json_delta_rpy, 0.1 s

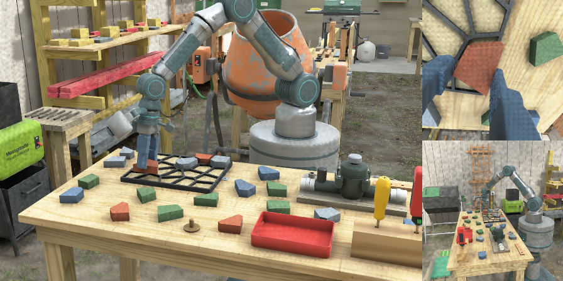R 401 -501 68, 13 -13 -98, 96 -22 15, 55. Base. Camera 1760 -147 625, -94 -9 -33, -10 100 -1

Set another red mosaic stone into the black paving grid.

{"arm": {"position": {"x": -0.9, "y": 0.1, "z": -3.9}, "grip": 0.51}}
